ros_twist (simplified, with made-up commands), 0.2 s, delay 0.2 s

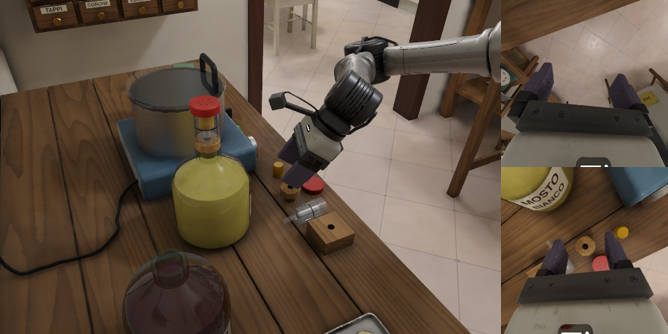R 391 -549 75, 37 -41 -83, -75 -66 0, 62. L 520 -3 348, -1 -4 -100, -79 -61 3, 94. Camera 918 -219 555, -61 -50 -61, -63 78 0

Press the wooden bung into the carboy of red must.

right_twist: {linear: {x: -0.007, y: 0.013, z: -0.016}, angular: {x: 0.00, y: 0.00, z: 0.11}}
right_gripper: {position: 0.052}
left_twist: {linear: {x: 0.000, y: 0.000, z: 0.000}, angular: {x: 0.00, y: 0.00, z: 0.00}}
left_gripper: {position: 0.094}
